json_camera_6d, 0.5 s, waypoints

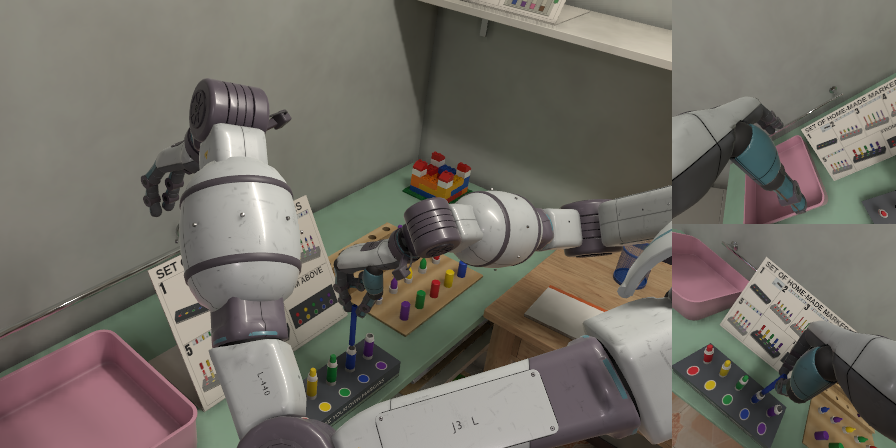R 37 158 1323, -8 83 55, -84 -36 41, 0, tips 21 45 153, 24 72 155, 9 56 79. L -224 -7 1074, -5 84 54, 77 38 -52, 119, tips 22 14 152, 30 -130 154, 6 -130 154. Base. Camera 1050, 6 -84 -54
{"right": {"position": [0.037, 0.158, 1.323], "rotation": [-0.543, 0.429, -0.722, -0.836, -0.360, 0.414], "gripper": 0.000, "thumb": [0.021, 0.045, 0.153], "index": [0.024, 0.072, 0.155], "middle": [0.009, 0.056, 0.079]}, "left": {"position": [-0.224, -0.007, 1.074], "rotation": [0.641, -0.383, 0.665, 0.766, 0.380, -0.519], "gripper": 0.119, "thumb": [0.022, 0.014, 0.152], "index": [0.030, -0.130, 0.154], "middle": [0.006, -0.130, 0.154]}, "base": [0.000, 0.000, 0.000]}

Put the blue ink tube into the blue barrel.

{"right": {"position": [0.037, 0.188, 1.343], "rotation": [-0.543, 0.435, -0.719, -0.836, -0.365, 0.410], "gripper": 0.000, "thumb": [0.022, 0.053, 0.151], "index": [0.025, 0.062, 0.152], "middle": [0.009, 0.056, 0.079]}, "left": {"position": [-0.224, -0.007, 1.074], "rotation": [0.641, -0.383, 0.665, 0.766, 0.380, -0.519], "gripper": 0.119, "thumb": [0.022, 0.014, 0.152], "index": [0.030, -0.130, 0.154], "middle": [0.006, -0.130, 0.154]}, "base": [0.000, 0.000, 0.000]}
